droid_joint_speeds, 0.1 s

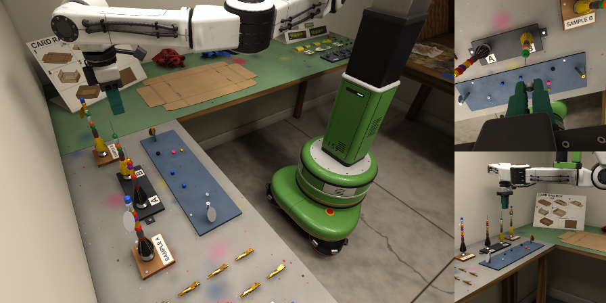R joints -24 87 86 58 -86 -93 -30, 939 -88 1078, -1 0 -100, -7 -100 0, 11. Torso joints 508. Base. Camera 1029 573 1447, -42 -63 -65, -84 55 0

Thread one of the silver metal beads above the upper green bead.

[0.19, 0.00, -0.05, -0.48, 0.01, -0.02, 0.16, 1.00, 0.000, 0.000, 0.000, 0.00]
